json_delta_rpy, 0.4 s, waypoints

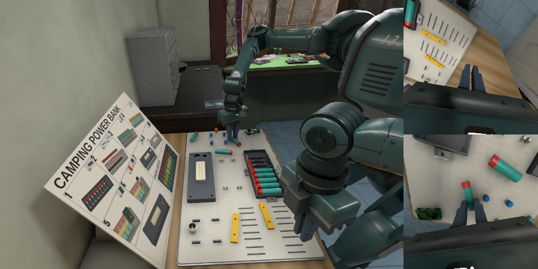R 412 -204 29, 0 0 -100, 89 45 1, 17. L 360 296 138, -1 0 -100, -31 95 0, 6. Base. Camera 530 539 499, 0 -86 -52, -100 3 -5

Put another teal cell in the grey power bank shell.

{"right": {"position": {"x": -4.7, "y": 10.3, "z": 27.7}, "rotation": {"roll": -0.3, "pitch": 1.2, "yaw": -6.6}, "grip": 0.00}, "left": {"position": {"x": 0.6, "y": -0.2, "z": 0.3}, "grip": 0.07}, "base": {"forward": -0.4, "left": -0.3, "turn_left": 0.0}}
